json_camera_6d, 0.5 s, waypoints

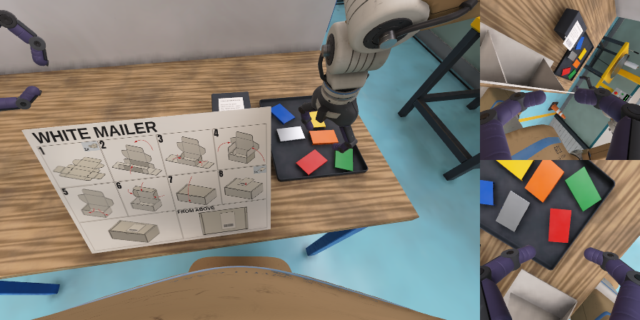R 194 -54 502, 15 43 89, 63 65 -42, 59, tips 0 -38 137, 0 38 138. L -293 -123 321, 67 14 73, 43 -87 -23, 32, tips 0 25 130, 0 -24 130. Base. Head 0 57. Camera 536, 0 -54 -84
{"right": {"position": [0.194, -0.054, 0.502], "rotation": [0.761, -0.624, 0.175, 0.631, 0.652, -0.420], "gripper": 0.059, "thumb": [0.000, -0.038, 0.137], "index": [0.000, 0.038, 0.138]}, "left": {"position": [-0.293, -0.123, 0.321], "rotation": [-0.607, -0.465, 0.644, 0.430, -0.874, -0.227], "gripper": 0.032, "thumb": [0.000, 0.025, 0.130], "index": [0.000, -0.024, 0.130]}, "base": [0.000, 0.000, 0.000], "head": [0.001, 1.002]}

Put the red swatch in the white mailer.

{"right": {"position": [0.209, 0.000, 0.611], "rotation": [0.789, -0.590, 0.170, 0.598, 0.676, -0.430], "gripper": 0.059, "thumb": [0.000, -0.038, 0.138], "index": [0.000, 0.038, 0.138]}, "left": {"position": [-0.293, -0.123, 0.321], "rotation": [-0.606, -0.466, 0.644, 0.430, -0.874, -0.227], "gripper": 0.033, "thumb": [0.000, 0.025, 0.130], "index": [0.000, -0.024, 0.130]}, "base": [0.000, 0.000, 0.000], "head": [0.002, 1.001]}
